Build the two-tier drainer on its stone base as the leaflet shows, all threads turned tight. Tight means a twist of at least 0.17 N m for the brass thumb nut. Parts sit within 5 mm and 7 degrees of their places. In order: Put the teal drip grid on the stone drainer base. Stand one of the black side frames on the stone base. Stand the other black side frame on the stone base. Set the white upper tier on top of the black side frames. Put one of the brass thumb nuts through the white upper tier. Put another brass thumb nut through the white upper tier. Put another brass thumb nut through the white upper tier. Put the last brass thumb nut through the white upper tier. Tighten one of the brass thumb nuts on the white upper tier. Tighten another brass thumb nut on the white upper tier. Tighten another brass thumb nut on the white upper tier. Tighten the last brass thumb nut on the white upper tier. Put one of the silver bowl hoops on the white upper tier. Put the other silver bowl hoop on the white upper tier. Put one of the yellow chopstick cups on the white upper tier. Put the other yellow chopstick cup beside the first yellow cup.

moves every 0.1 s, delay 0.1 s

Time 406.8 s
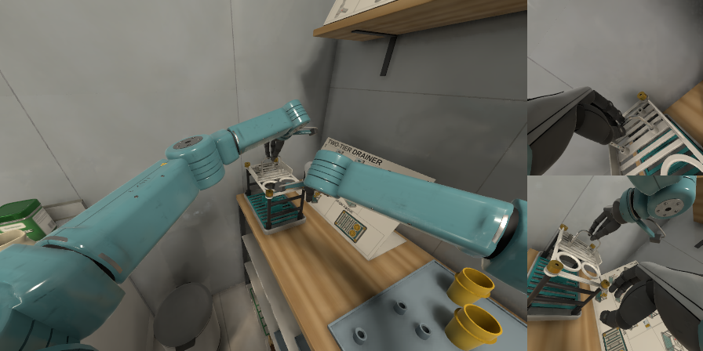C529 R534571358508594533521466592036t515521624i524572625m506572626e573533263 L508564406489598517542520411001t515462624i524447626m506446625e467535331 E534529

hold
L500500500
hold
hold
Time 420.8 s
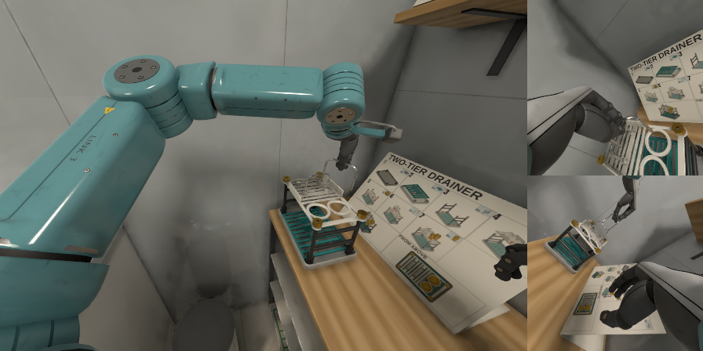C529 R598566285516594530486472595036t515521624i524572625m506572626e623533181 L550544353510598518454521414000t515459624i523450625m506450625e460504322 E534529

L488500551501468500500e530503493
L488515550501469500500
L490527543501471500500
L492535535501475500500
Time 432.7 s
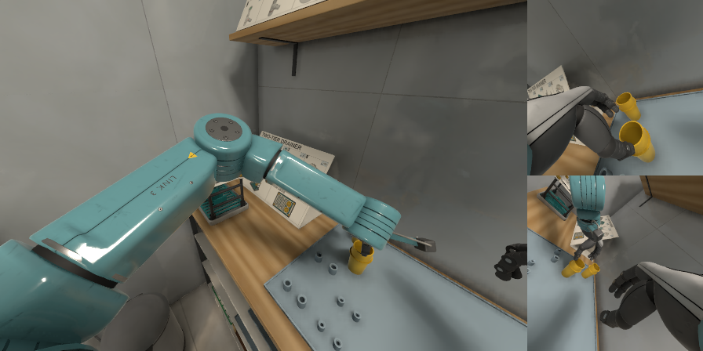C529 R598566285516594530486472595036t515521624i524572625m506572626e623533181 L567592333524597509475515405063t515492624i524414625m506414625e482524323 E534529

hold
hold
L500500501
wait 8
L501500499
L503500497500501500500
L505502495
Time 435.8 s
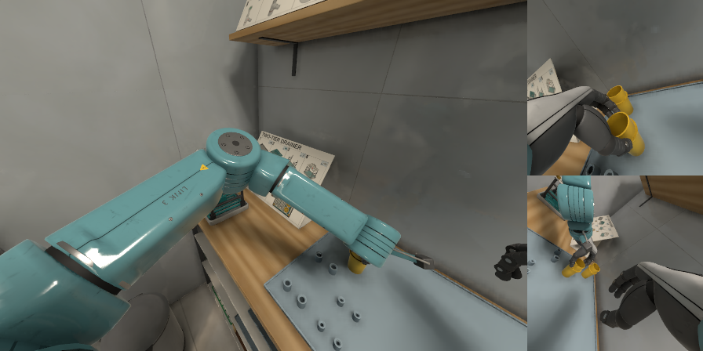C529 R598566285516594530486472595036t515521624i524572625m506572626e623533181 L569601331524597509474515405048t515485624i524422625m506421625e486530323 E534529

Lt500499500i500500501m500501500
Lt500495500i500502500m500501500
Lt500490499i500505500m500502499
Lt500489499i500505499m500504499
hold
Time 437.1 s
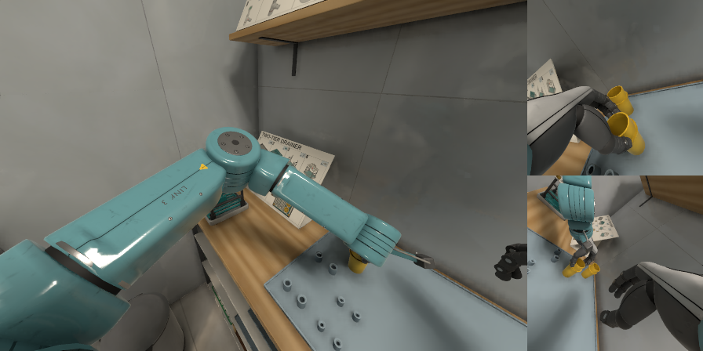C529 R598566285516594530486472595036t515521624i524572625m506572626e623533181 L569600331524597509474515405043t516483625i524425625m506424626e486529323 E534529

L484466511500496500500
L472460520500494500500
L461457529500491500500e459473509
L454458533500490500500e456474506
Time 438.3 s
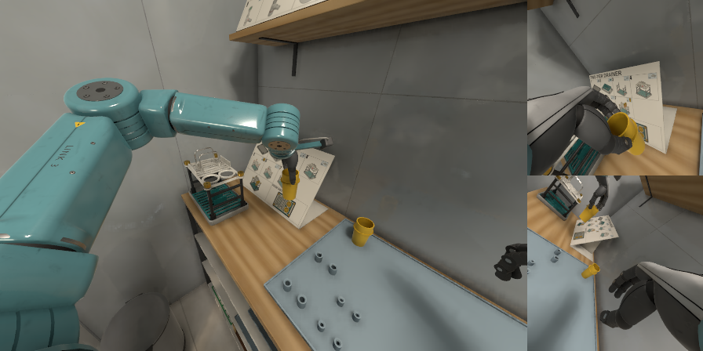C529 R598566285515594530486472595036t515521624i524572625m506572626e623533181 L517559368521596517509515402043t516483625i524425625m506424626e437511326 E534529

L442486542500490500500e467509494
L441489542500489500500e471510494
L441493543501489501500e476509494
L441495542501489501500e480510495
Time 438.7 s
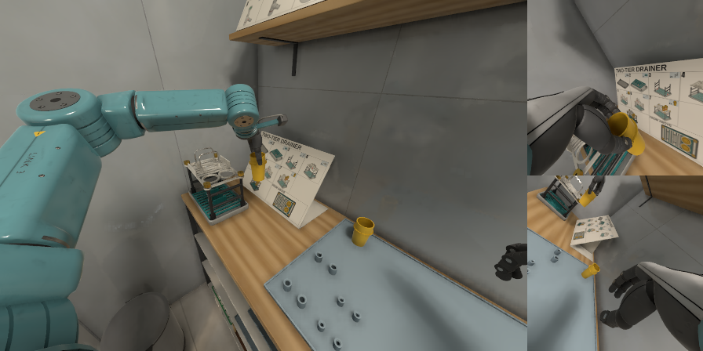C529 R598565285516594530486472595036t515521624i524572625m506572626e623533181 L495553383518597519522514403043t516483625i524425625m506424626e422515323 E534529

L443499540500490500500t500489498e484510496
L449504536500491500500e490510499
L463510526501493500500e492509499
L479514515501496500500
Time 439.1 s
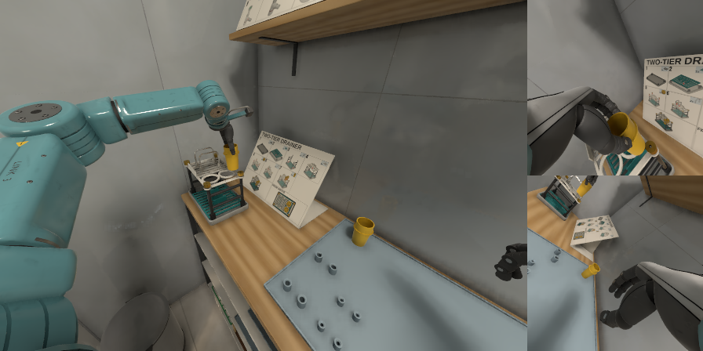C529 R598565285516594530486472595036t515521624i524572625m506572626e623533181 L468552402514597521537514408043t516483625i524425625m506424626e415519322 E534529

L491511506
L498507502
hold
hold
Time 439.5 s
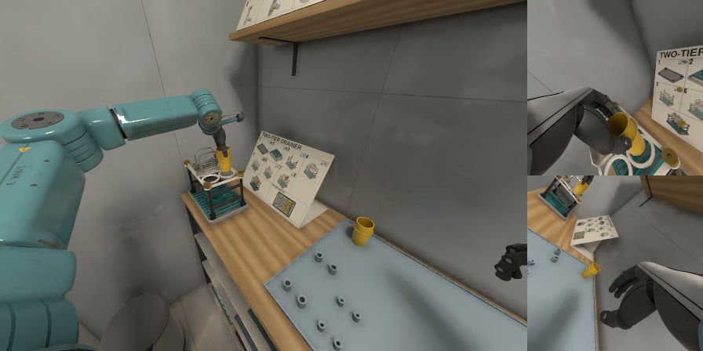C529 R598566285516594530486472595036t515521624i524572625m506572626e623533181 L462557406514597522541515410043t515483624i524425625m506424626e413522322 E534529

hold
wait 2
L502501500500499501500
L503502499499499502500
L502507499499499502500
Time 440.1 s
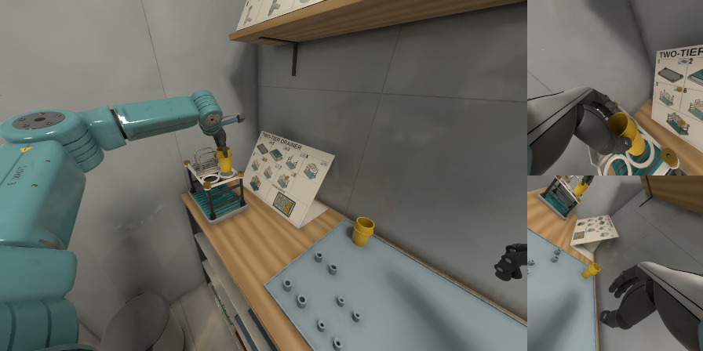C529 R598566285516594530486472595036t515521624i524572625m506572626e623533181 L463557407513597522541515410043t515483624i524425625m506424626e414522322 E534529

L501513499499499501500
L501518500
L500520500
L500521500
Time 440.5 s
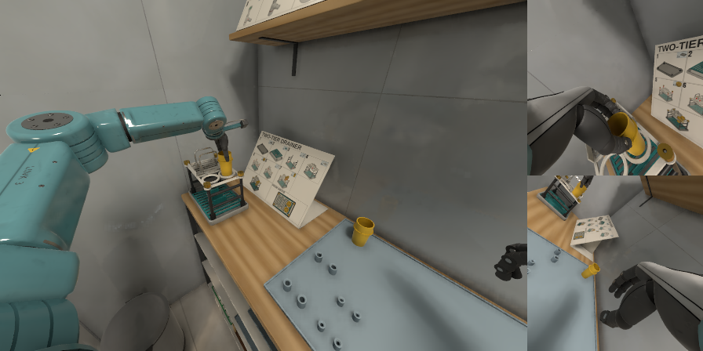C529 R598566285516594530486472595036t515521624i524572625m506572626e623533181 L463562406511597521542515410043t515483624i524425625m506424626e415523323 E534529

L500521500
L500521500
L500520500
L500515500
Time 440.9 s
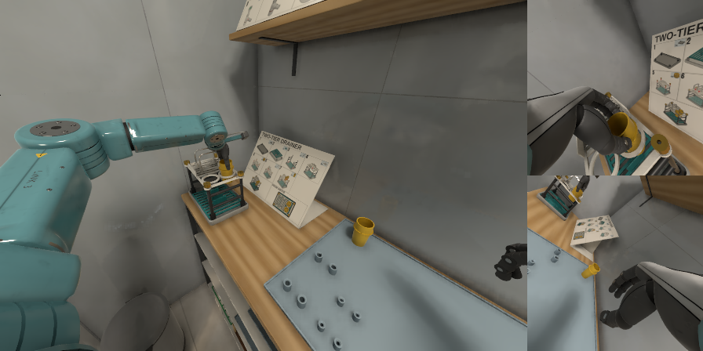C529 R598566285516594530486472595036t515521624i524572625m506572626e623533181 L463571406511597521542515410043t515483624i524425625m506424626e414526323 E534529

L500510500
hold
hold
hold
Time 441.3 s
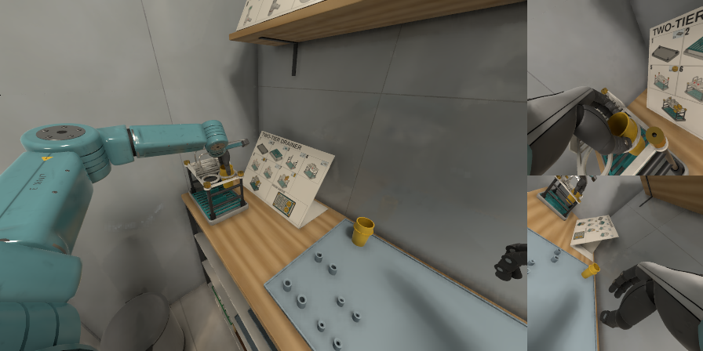C529 R598566285516594530486472595036t515521624i524572625m506572626e623533181 L463576406511597521542515410043t515483624i524425625m506424626e414528324 E534529

Lt500494499i500502500m500503499
Lt500499500i500501500m500501500
Lt500501500i500499500m500499500
Lt500501500i500498500m500498500
Lt500502500i500497500m500497500
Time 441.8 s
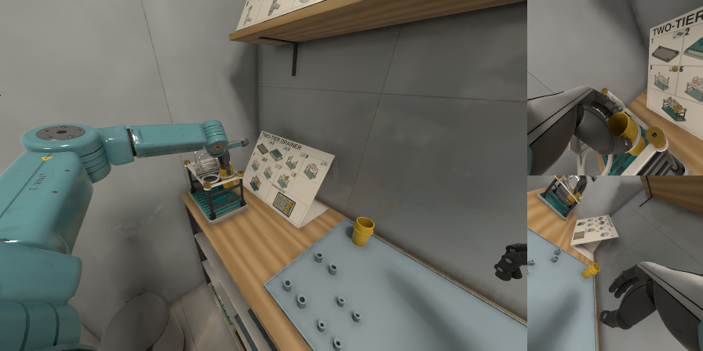C529 R598566285516594530486472595036t515521624i524572625m506572626e623533181 L463576406511597521542515410046t515485624i524424625m506424626e414528324 E534529

Lt500502500i500497500m500497500
Lt500508500i500492500m500492500
Lt500507500
Lt500505500
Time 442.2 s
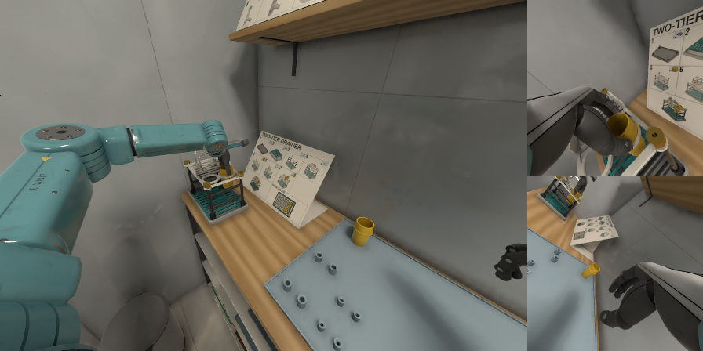C529 R598566285516594530486472595036t515521624i524572625m506572626e623533181 L463576406511597521542515410053t515487625i524420626m506419626e414528324 E534529

hold
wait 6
L500499500
L500497500
L500491499
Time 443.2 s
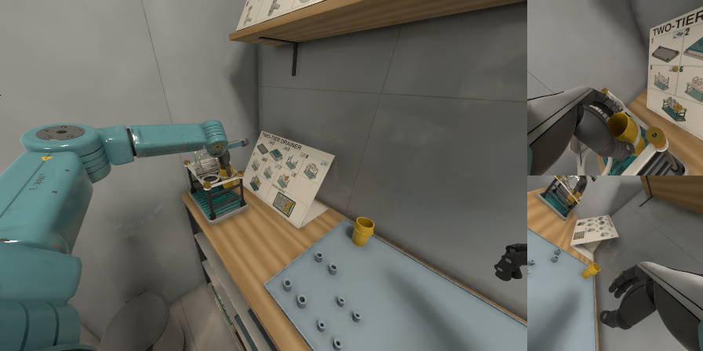C529 R598566285516594530486472595036t515521624i524572625m506572626e623533181 L463576406511597521542515410063t515492625i524415625m506414626e414528324 E534529

L500483499
L507478497501501501500
L519478492502503501500
L535484485503506502500
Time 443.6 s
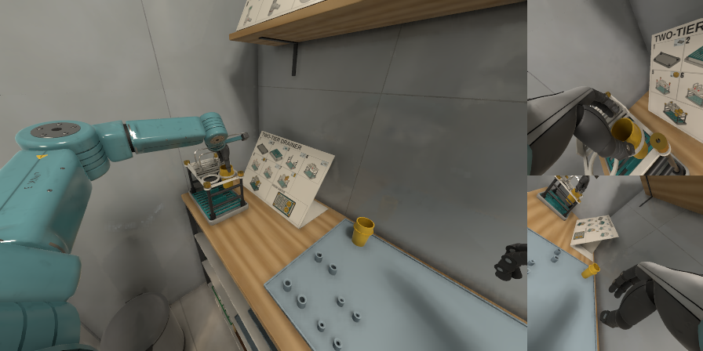C529 R598565285516594530486472595036t515521624i524572625m506572626e623533181 L464570406511597522541515410063t515492625i524415625m506414626e414526323 E534529

L551491478505508502500
L562499473505510502500e527491509
L566503471505511501500e532489509
L567505471505511500500
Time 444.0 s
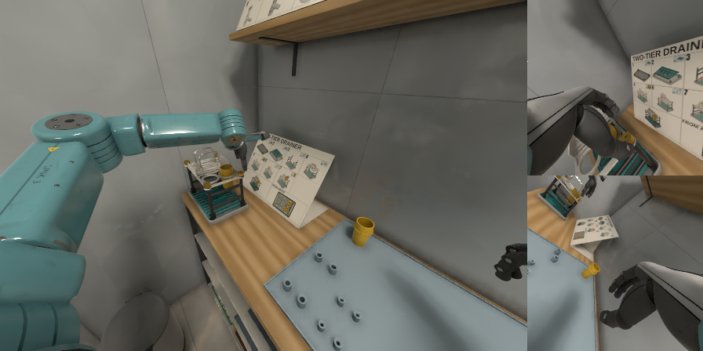C529 R598566285516594530486472595036t515521624i524572625m506572626e623533181 L484565397511596526531522407063t515492625i524415625m506414626e422522326 E534529

L566507471504511500500
L566509472502511500500e542496507
L566510472501511499500e544497505
L566511472500511499500e546500504
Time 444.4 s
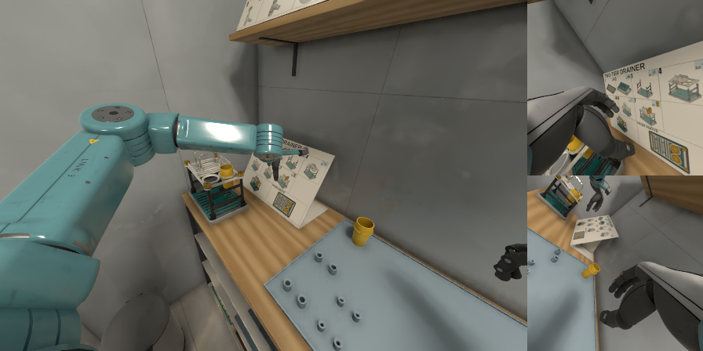C529 R598566285516594530486472595036t515521624i524572625m506572626e623533181 L509568387514594530517528405063t515492625i524415625m506414626e438520330 E534529

L565513473499512499500e547502500
L565514473497512499500e549506498
L564515473496512499500e548510496
L564518474496512500500e548511492
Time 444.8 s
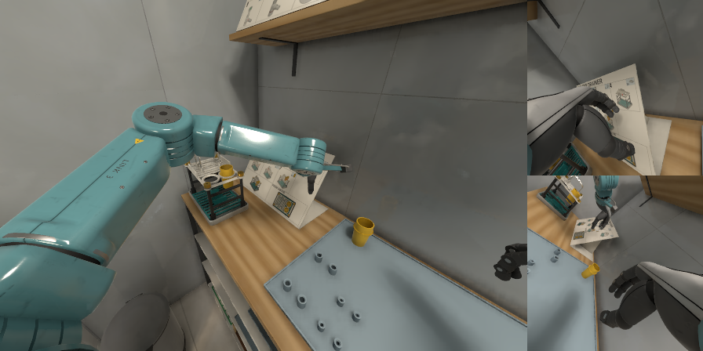C529 R598566285516594530486472595036t515521624i524572625m506572626e623533181 L541573374520595526500526403063t515492625i524415625m506414626e459521330 E534529

L564519475496512500500e551513488
L562520474496511500500
L558524476495511500500
L547526482496509500500
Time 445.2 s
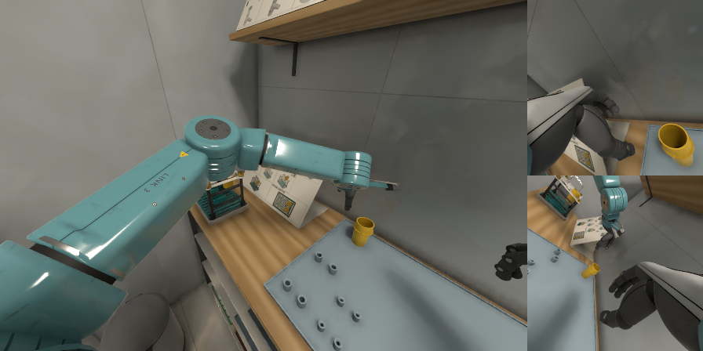C529 R598565285516594530486472595036t515521624i524572625m506572626e623533181 L568581362523596516483520403063t515492625i524415625m506414626e480527325 E534529

L530524489498506500500
L514518494499503500500
L505511498
L501505500
